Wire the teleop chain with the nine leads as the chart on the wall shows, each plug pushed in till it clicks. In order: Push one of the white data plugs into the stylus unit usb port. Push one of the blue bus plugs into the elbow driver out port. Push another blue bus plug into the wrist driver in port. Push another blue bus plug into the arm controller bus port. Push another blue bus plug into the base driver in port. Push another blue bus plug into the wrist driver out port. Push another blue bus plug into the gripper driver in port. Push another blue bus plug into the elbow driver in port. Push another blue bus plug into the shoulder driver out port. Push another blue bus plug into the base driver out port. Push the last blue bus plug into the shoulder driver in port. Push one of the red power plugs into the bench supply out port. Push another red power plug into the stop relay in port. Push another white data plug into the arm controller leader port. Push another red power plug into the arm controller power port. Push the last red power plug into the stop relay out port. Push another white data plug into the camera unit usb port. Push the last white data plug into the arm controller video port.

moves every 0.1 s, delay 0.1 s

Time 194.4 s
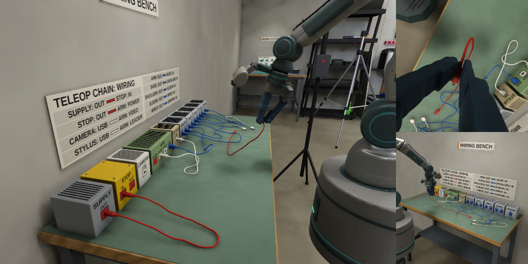C520 R553565448475597500404475491009e634447405

R446516471499468498500
R443518479500471498500
R441520486500472499500
R440521490501473500500
R440522493501474500500
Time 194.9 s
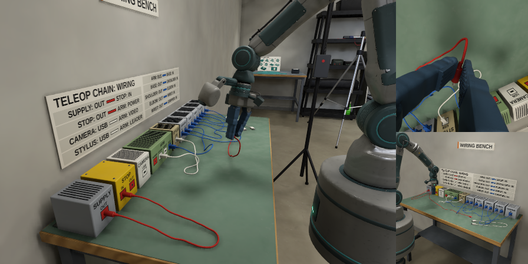C520 R520575434485598487426480436009e598454418

R440522494502475500500
R441522494502475500500
R443522495502476500500
R446522497502479500500
R454522500502485500500
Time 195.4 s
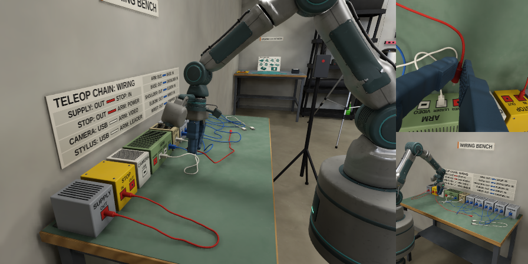C520 R492586431493599485458484411009e573468422

R463522503501491501500
R470520505
R477517506
R487511504501500501500
hold
